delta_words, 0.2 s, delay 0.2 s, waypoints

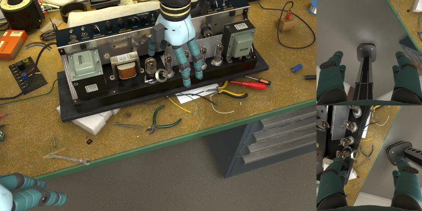R 20 448 460, -1 100 0, 62 0 -78, 112, tips 19 -65 131, 19 66 131, -19 66 131, -19 -65 131. L -189 340 60, 0 100 0, 48 0 88, 112, tips 19 66 131, 19 -66 131, -19 -66 131, -19 66 131. Camera 684, -3 80 60, 100 4 0

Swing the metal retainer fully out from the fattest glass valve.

R right 4 up 43 near 4 cw 1t500499500i500500500m500500500r500499500 L right 0 tipaway 0
